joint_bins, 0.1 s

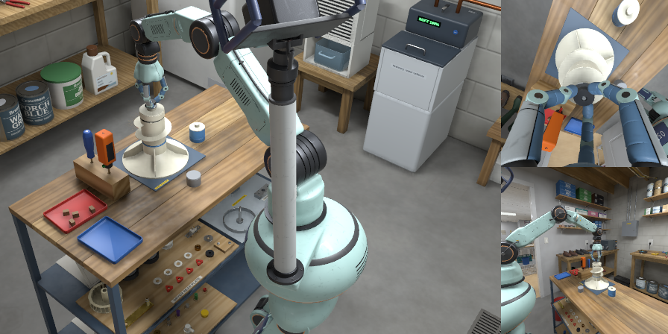R joints 24 43 67 3 65 169, 567 -255 1022, 0 0 -100, -97 24 0, 24, tips 0 -20 145, 18 4 145, -15 16 145. Torso joints 311. Base. Camera -331 1098 2045, 29 -72 -63, -92 -40 3

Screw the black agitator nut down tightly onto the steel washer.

128 128 128 128 128 128 17 127 120 133 142 128 135 121 142 136 128 128 128 128
